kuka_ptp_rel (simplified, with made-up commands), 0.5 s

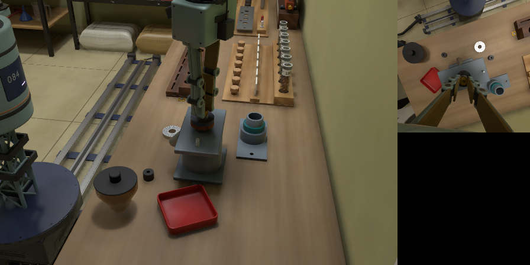R joints 21 44 89 0 47 4, 830 -314 182, 0 0 -100, 43 90 0, 24. Torso joints 164. Camera 940 -1075 637, -13 81 -57, 99 16 1

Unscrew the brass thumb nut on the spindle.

PTP_REL {A1 0.00, A2 0.03, A3 0.07, A4 0.02, A5 -0.15, A6 -43.95}
GRIP(0.0)
